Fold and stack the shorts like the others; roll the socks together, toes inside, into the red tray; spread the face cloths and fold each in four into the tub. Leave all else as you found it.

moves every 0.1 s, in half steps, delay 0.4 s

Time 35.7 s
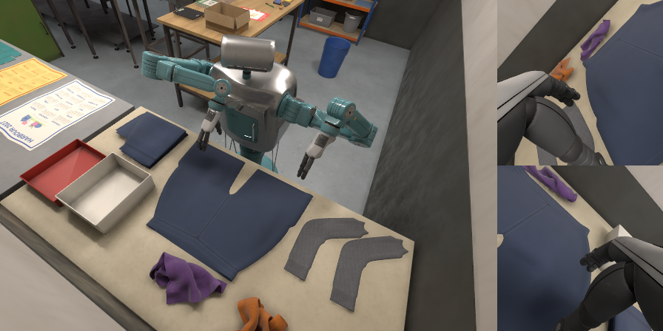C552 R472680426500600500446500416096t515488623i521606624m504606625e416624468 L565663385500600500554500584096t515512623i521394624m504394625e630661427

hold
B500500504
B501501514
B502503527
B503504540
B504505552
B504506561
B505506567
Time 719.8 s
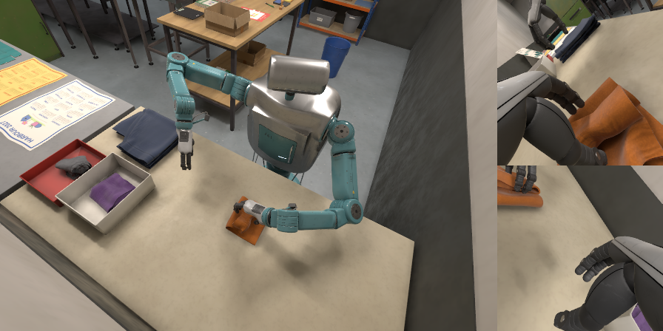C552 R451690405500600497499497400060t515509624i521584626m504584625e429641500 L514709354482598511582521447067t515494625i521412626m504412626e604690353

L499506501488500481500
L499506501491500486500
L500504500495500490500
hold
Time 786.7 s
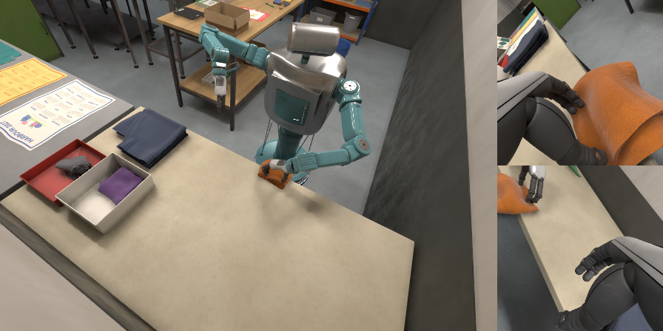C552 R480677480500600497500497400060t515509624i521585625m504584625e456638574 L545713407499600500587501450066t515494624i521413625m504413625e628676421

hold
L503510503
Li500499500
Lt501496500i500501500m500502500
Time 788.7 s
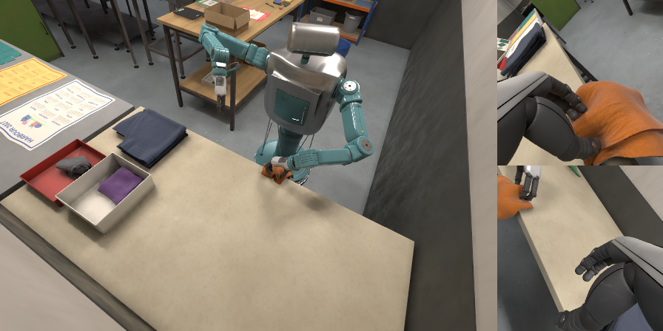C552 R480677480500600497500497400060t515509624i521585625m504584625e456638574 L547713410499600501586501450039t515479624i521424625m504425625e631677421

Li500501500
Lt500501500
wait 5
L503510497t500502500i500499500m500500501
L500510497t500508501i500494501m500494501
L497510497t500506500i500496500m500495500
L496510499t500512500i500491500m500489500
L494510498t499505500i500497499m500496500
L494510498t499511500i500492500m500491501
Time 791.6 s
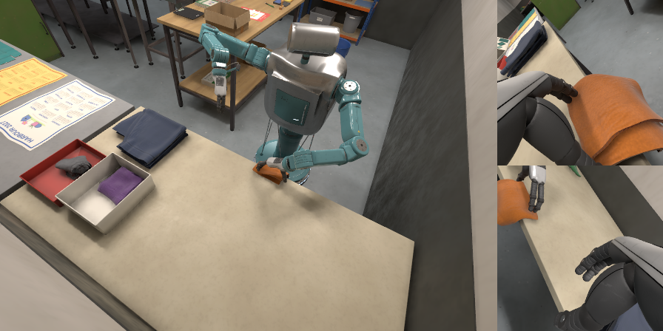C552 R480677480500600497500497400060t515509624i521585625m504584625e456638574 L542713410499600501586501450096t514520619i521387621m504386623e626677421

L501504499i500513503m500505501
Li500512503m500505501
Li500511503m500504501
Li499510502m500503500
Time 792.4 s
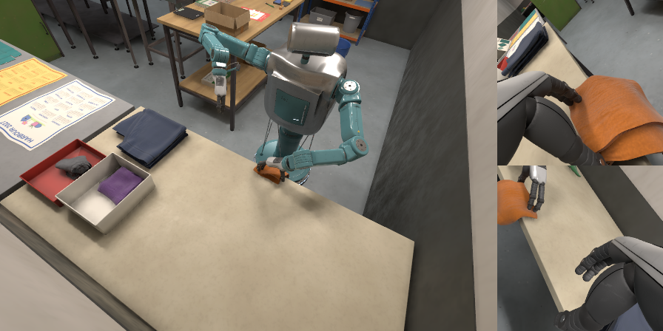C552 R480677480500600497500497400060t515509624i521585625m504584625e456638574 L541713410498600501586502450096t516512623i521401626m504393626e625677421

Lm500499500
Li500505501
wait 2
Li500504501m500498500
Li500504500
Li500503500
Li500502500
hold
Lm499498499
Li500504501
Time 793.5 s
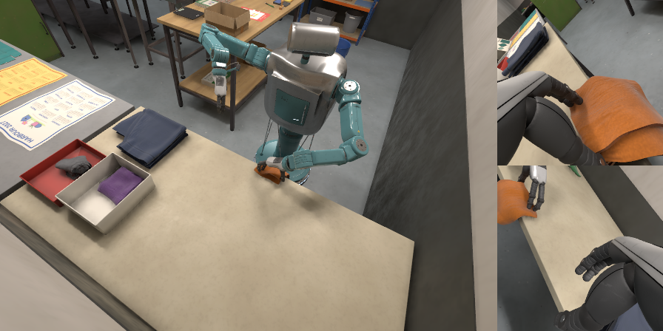C552 R480677480500600497500497400060t515509624i521585625m504584625e456638574 L541713410498600501586502450096t516512623i521404627m504395626e625677421

hold
hold
hold
Lm500498500
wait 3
Li499503500
hold
hold
Lm500499501
Li500504501
Li500505501
Lm501499500
Li500506501
hold
Li500506501
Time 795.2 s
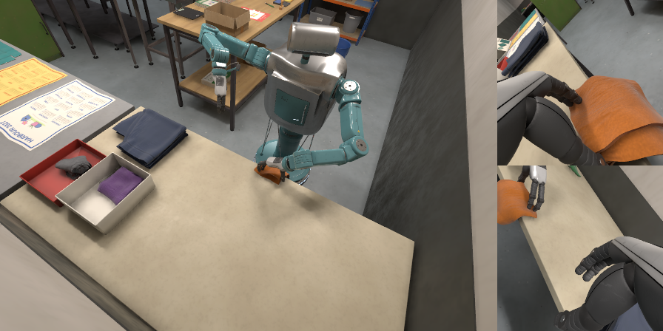C552 R480677480500600497500497400060t515509624i521585625m504584625e456638574 L541713410498600501586502450096t516512623i521403626m504394626e625677421

Li499507501
Lm500499499
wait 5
Lm500498500
hold
hold
Li500506501
L501506499498500496500
L501504499494500492500
L500504500492500488500
L500504500491500484500
L500502500489500479500
L499502501487500478500
L499502501489500477500
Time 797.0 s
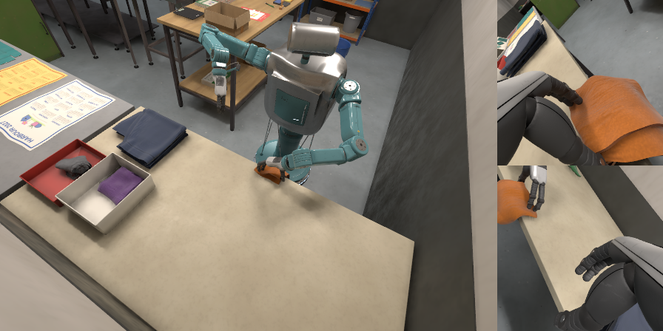C552 R480677480500600497500497400060t515509624i521585625m504584625e456638574 L541713410501600499586499450096t516512623i521404626m504394625e625677421

L499504501489500477500
L500504500487500478500t499498501i500509502m500502501
L500508500489500482500
L499510501494498486500t500495501i501501501m500505500
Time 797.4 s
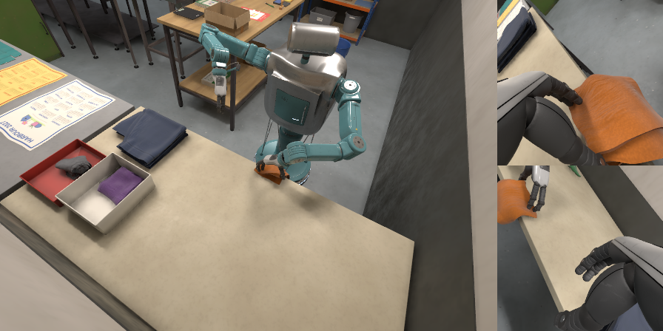C552 R480677480500600497500497400060t515509624i521585625m504584625e456638574 L541711410512599492586486450096t516512623i521404626m504394625e621673421

L499510501495496488500t500496501i500499499m500502500
L497512503495494488500t500488503i500503500m500505501
L496510504495492490500t500482503i500508499m500507501
L495510506495490490500t500481503i500510500m500508501
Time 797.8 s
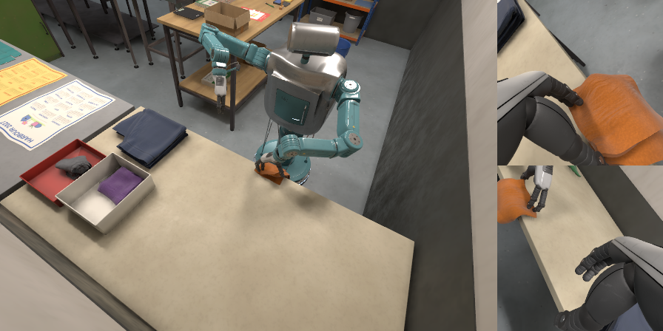C552 R480677480500600497500497400060t515509624i521585625m504584625e456638574 L540710411522597486584474452094t515511623i521407627m504396625e615670421

L495512506497490492500t500486501m500506500
L496510507497490492500t500490500i500507499m500505500
L498510506498490493500t500493499i500506499m500504500
L496510504500492494500t500494498i500505499m500504500
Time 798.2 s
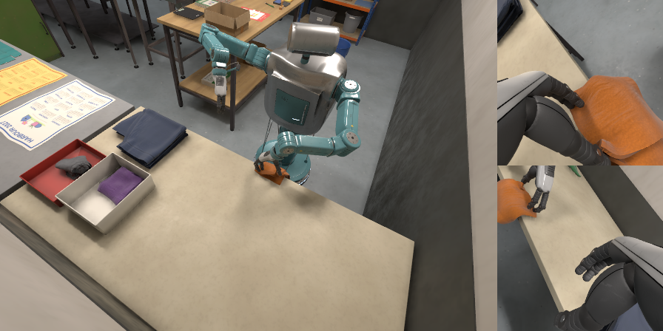C552 R480677480500600497500497400060t515509624i521585625m504584625e456638574 L539710412527595485585469457070t515493627i521413627m504403625e612668421

L496510504498492496500t500494498i500506499m500505500
L497508503500492497500t500498498m500505500
L497508503500494500500t500492497i500513498m500515500
L499508501t500507499i501495500m500506501
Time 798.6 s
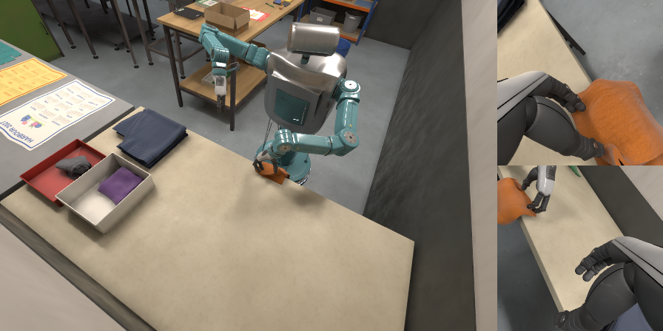C552 R480677480500600497500497400060t515509624i521585625m504584625e456638574 L537710413531594486586467463053t515483627i520420626m504410625e611668421

L500508500500500500500t500513500i501485500m500498501
L500498500t500521501i501473500m500485501
L500498500t500515500i501473499m499483500
Li501477498m499485500
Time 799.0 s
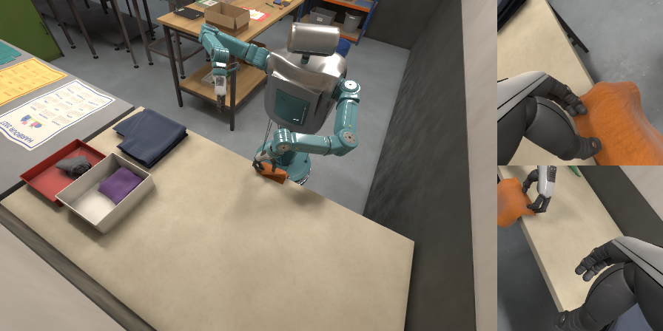C552 R480677480500600497500497400060t515509624i521585625m504584625e456638574 L536711414531594488588467467035t515477624i521430624m504423625e610669422

Li500483498m499490500
hold
Li500492498m500497500
Li501495499m499500500
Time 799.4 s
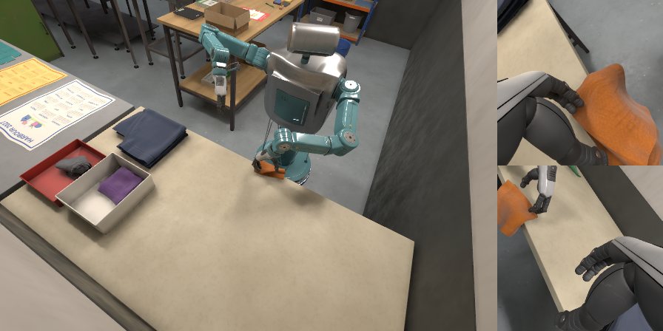C552 R480677480500600497500497400060t515509624i521585625m504584625e456638574 L536710414530594488588467466075t515497625i521407625m504407625e611668421

Li501497499m500502500
Li501499499m500502500
Li501500499m500503500
Li501501500m500503500
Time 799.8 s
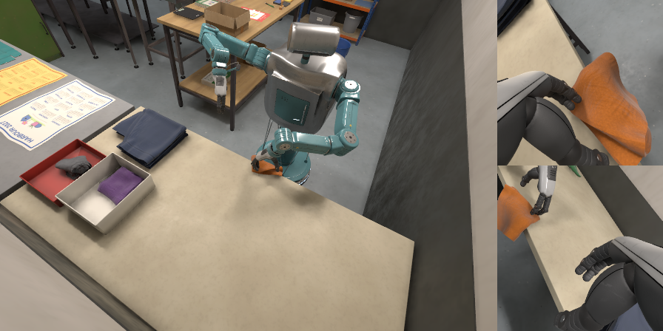C552 R480677480500600497500497400060t515509624i521585625m504584625e456638574 L536709414530595488588468466081t515498624i521401624m504403625e611668421

Li501501501m500504501
Li501502501
Li501503501m500504501
Li501503501
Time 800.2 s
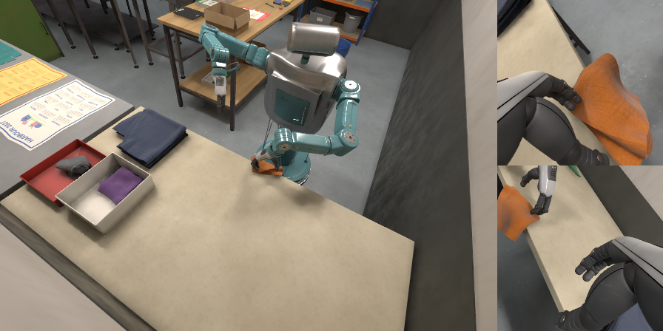C552 R480677480500600497500497400060t515509624i521585625m504584625e456638574 L536709414530595488589468466079t515498624i521403624m504405625e611669421

Li500503501m499503500
Li500503501
Li500503500
Li500503500
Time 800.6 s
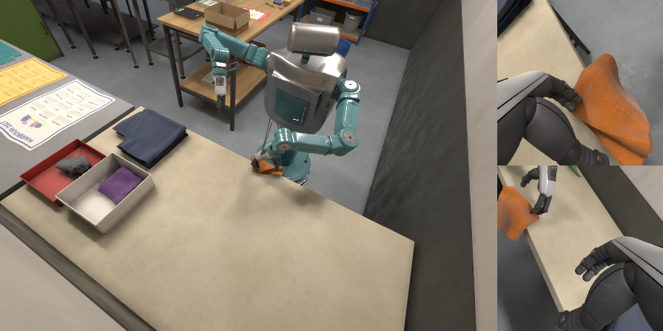C552 R480677480500600497500497400060t515509624i521585625m504584625e456638574 L536709414530595488589468466077t515498624i521405625m504408625e611669421

hold
hold
Lm500499500
hold
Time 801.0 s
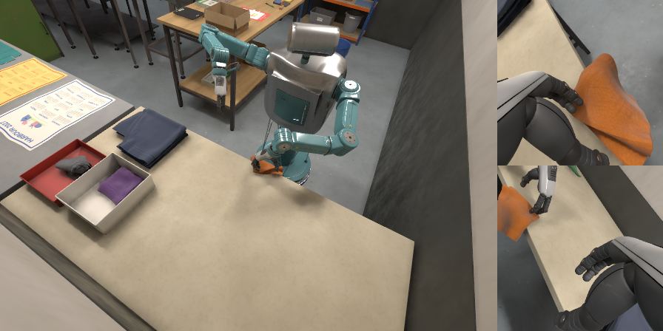C552 R480677480500600497500497400060t515509624i521585625m504584625e456638574 L536710414530595488589468466074t515498624i521408625m504410625e611669421

hold
Lm500498500
hold
hold
Li501502501m500498501
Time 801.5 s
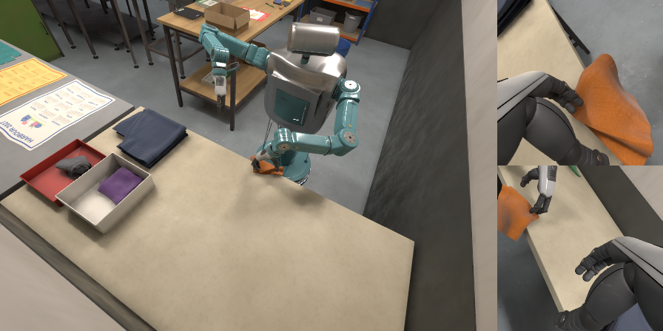C552 R480677480500600497500497400060t515509624i521585625m504584625e456638574 L536710414530595488589468466074t515498624i521409625m504410625e611669421

L501508496
L498510490m500497501
L494510486i500502500
L492508482
L492508479
L490508478i499499500m500496500
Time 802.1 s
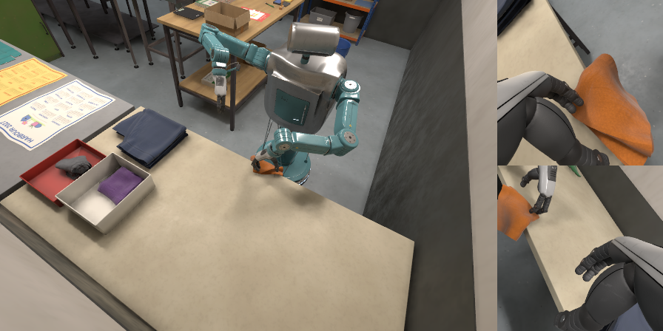C552 R480677480500600497500497400060t515509624i521585625m504584625e456638574 L536710414530595488589468466074t515498624i522409626m504410626e610669422

L487508475497500497500
L486508474496502499500i498498499
L486508474494502500500i498497499m499496500
L487506472492502501500
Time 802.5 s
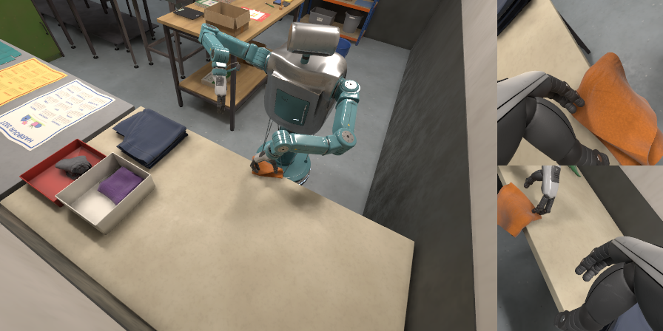C552 R480677480500600497500497400060t515509624i521585625m504584625e456638574 L534710412530595488588468466073t515498624i522411626m504410626e608668422

L486506471492504501500i499497500
L484506473490504502500
L484506473487504502500i499498500m500497500
L484506473486504504500i499498500
